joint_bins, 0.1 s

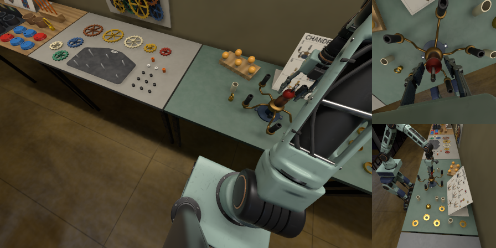R joints -6 33 -24 94 16 57 -13, 539 -106 182, -1 1 -100, -20 -98 -1, 63. Torso joints 367. Base. Camera -23 160 682, 40 18 -90, 42 -91 0

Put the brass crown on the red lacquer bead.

128 128 128 128 128 128 128 122 128 128 128 128
